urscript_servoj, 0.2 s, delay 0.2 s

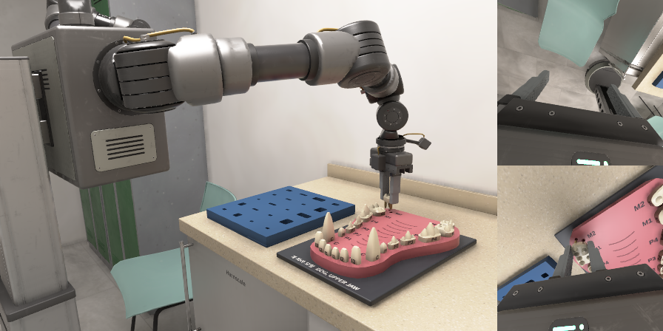R joints 95 27 -117 58 -71 17 -33, 645 -351 75, 0 0 -100, -41 -91 0, 28. L joints -23 130 19 118 -63 28 140, 414 457 268, 0 0 -100, 0 -100 0, 110. Torso joints 811. Base. Camera -233 -853 400, 62 75 -23, 76 -65 -5
servoj([1.6664, 0.4698, -2.0503, 1.0138, -1.2380, 0.2950, -0.5697]) # right
rq_move(190) # right
servoj([-0.3949, 2.2734, 0.3313, 2.0619, -1.1029, 0.4803, 2.4360]) # left
rq_move(0) # left
set_torso([0.811])
set_base([0.000, 0.000, 0.0000])

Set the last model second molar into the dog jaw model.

servoj([1.6332, 0.4636, -2.0518, 0.9971, -1.2123, 0.2836, -0.5719]) # right
rq_move(255) # right
set_base([0.000, 0.000, 0.0002])
